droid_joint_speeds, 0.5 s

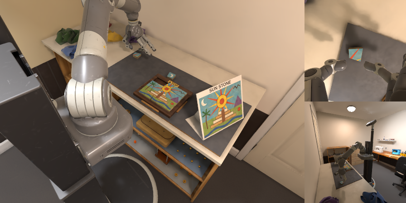R joints -54 63 -23 58 -1 75 78, 595 474 870, 1 -5 -100, 41 -91 5, 42, tips 0 -34 158, 30 124 157, 0 32 160, -30 122 159. Torso joints 764. Base. Camera -64 -411 1570, 46 49 -74, 75 -66 3

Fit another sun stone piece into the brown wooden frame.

[0.02, 0.10, 0.03, 0.00, 0.06, -0.13, 0.04, 0.74, 0.000, 0.004, 0.000, 0.000, 0.000, 0.000, 0.000, -0.006, -0.001, 0.000, 0.000, 0.000, 0.000, 0.000, 0.000, 0.000]
